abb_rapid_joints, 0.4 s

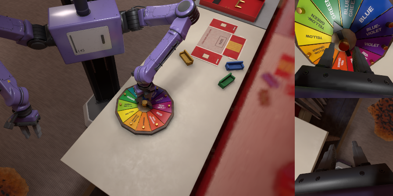R joints 163 36 0 124 92 37 52, 487 -341 154, 38 -9 -92, -22 -97 0, 41. L joints 131 48 39 125 83 72 -129, 407 203 102, 0 0 -100, -16 99 0, 45. Torso joints 712. Base. Camera 981 53 1029, -52 15 -84, 27 96 0
T_ROB_R: MoveAbsJ [162.5,36.3,-0.4,124.2,92.1,36.9,52.1], vmax, fine, tool0;
T_ROB_R: g_MoveTo 40.8;
T_ROB_L: MoveAbsJ [131.1,48.2,38.7,125.2,83.0,72.0,-129.1], vmax, fine, tool0;
T_ROB_L: g_MoveTo 45.2;
Set_torso [712.4];
Set_base [0.0,0.0,0.0];

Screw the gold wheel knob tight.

T_ROB_R: MoveAbsJ [162.5,36.2,-0.4,124.3,92.1,36.9,52.2], vmax, fine, tool0;
T_ROB_L: MoveAbsJ [150.6,60.1,36.5,139.5,84.7,86.8,-133.0], vmax, fine, tool0;
